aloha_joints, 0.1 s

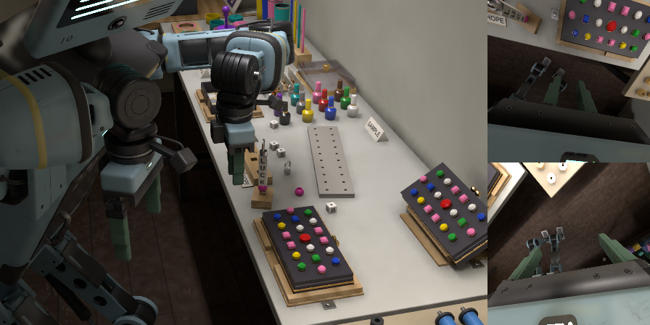R joints 24 118 34 131 -53 89 -129, 332 -314 260, 0 0 -100, 0 -100 0, 110. L joints 126 18 -80 113 99 -99 123, 391 22 165, 0 0 -100, 44 -90 -1, 30. Torso joints 355. Base. Camera 670 -1060 827, -21 84 -50, 97 24 0
[2.194, 0.309, -1.389, 1.976, 1.734, -1.732, 2.149, 0.27, 0.413, 2.062, 0.591, 2.282, -0.919, 1.557, -2.255, 1.00, 0.355, 0.000, 0.000, 0.000]

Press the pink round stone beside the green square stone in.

done
